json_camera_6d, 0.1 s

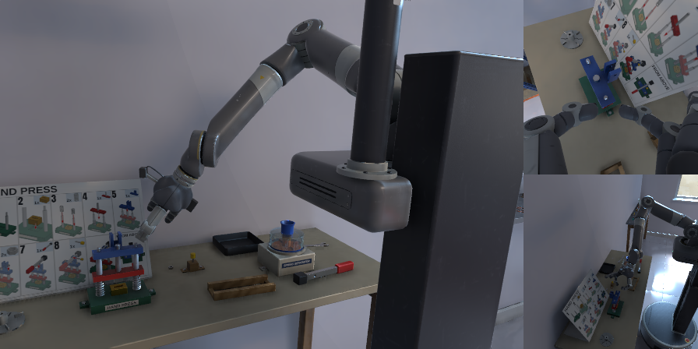R -304 152 1065, -59 78 21, 2 -24 97, 31, tips 0 -32 157, 30 124 157, 0 23 160, -30 125 157. Base. Camera 558, 5 -98 -20
{"arm": {"position": [-0.304, 0.152, 1.065], "rotation": [-0.804, -0.581, -0.128, 0.020, -0.242, 0.970], "gripper": 0.031, "thumb": [0.000, -0.032, 0.157], "index": [0.030, 0.124, 0.157], "middle": [0.000, 0.023, 0.160], "ring": [-0.030, 0.125, 0.157]}, "base": [0.000, 0.000, 0.000]}

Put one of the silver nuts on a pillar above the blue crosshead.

{"arm": {"position": [-0.297, 0.153, 1.072], "rotation": [-0.812, -0.527, -0.251, -0.138, -0.244, 0.960], "gripper": 0.026, "thumb": [0.000, -0.026, 0.158], "index": [0.030, 0.124, 0.157], "middle": [0.000, 0.023, 0.160], "ring": [-0.030, 0.124, 0.157]}, "base": [0.000, 0.000, 0.000]}
